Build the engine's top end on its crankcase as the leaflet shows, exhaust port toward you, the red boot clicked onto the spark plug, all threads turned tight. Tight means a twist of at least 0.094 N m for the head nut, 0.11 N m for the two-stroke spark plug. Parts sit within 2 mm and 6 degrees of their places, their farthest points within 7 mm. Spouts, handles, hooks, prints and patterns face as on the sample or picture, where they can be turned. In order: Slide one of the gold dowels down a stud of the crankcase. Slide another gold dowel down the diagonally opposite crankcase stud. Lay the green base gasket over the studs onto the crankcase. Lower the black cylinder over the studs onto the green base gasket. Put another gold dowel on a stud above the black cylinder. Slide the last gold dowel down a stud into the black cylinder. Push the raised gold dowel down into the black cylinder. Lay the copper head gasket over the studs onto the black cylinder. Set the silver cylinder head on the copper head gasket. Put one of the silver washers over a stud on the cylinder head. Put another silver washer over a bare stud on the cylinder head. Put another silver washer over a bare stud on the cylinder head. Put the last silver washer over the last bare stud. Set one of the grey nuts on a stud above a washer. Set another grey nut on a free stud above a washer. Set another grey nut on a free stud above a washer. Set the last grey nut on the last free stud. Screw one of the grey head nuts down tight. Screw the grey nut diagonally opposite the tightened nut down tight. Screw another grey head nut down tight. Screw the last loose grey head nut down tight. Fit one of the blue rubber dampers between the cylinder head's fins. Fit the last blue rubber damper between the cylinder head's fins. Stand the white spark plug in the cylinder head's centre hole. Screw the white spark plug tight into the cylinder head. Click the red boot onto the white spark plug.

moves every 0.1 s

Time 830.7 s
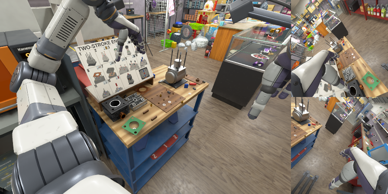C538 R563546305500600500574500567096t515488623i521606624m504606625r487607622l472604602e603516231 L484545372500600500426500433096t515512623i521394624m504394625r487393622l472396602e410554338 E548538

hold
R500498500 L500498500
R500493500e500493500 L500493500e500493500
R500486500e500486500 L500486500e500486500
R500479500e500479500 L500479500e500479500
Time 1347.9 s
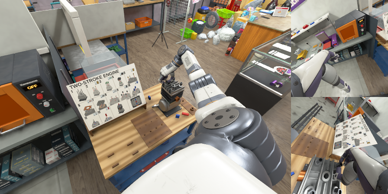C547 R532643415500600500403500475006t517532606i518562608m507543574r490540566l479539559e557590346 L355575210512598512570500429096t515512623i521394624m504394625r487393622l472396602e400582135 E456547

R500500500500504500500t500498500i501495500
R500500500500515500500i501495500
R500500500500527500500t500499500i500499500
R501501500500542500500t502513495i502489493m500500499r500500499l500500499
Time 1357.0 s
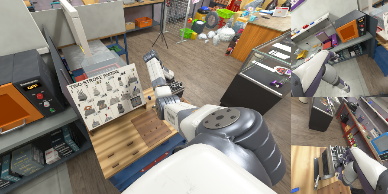C547 R532643414501600500600499498006t514532606i518562608m507545563r490543556l478541551e522608335 L355575210512598512570500429096t515512623i521394624m504394625r487393622l472396602e401582135 E456547

R502500501500446501500t503494500i500505499m500499506r500496504l501498505
R502500500499441500500t503497500i500502500m500500506r500499505l500499504
R501500500500439500500t502500500m499500506r500499503l500499503
R500500501500440500500i500499500m499500505r500501504l500499504
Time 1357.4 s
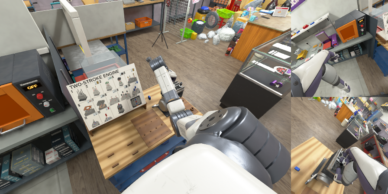C546 R533643415500600499580500561012t517528606i518565608m506544570r490541560l478540555e538620324 L355575210512598512570500429096t515512623i521394624m504394625r487393622l472396602e400582135 E456547

R500500502500440501500r500500504l501499504e554507479
R500500502500440501500m500500502l501500504
R501500502500440501500r500500502
R500500502500440501500m500500501r500500502
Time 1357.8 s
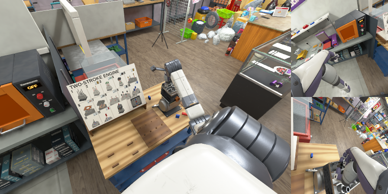C546 R533643415501600499513501599010t517529606i518565608m506544573r490541564l479539559e558621318 L355575210512598512570500429096t515512623i521394624m504394625r487393622l472396602e400582135 E456547

R500499502500441501500r500499501
R500499502500441502500r500499501
R500500502500440502500
R500500502500441502500e507471529
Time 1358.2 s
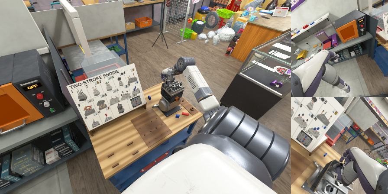C546 R532643415501600500431501572010t517529606i518565608m506544574r490540566l479539560e572611322 L355575210512598512570500429096t515512623i521394624m504394625r487393622l472396602e400582135 E456547

R499500502500441501500
R498499501499440501500
R499499501500441501500
R499499501500449501500
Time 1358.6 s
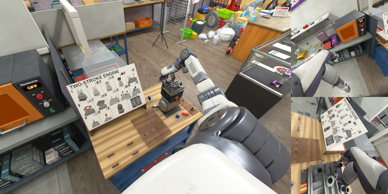C547 R532643416500600500400500504010t517529606i518565608m506544574r490540566l479539560e566599337 L355575210512598512570500429096t515512623i521394624m504394625r487393622l472396602e400582135 E456547

R500499500500459501500
R500499499500475500500
hold
hold
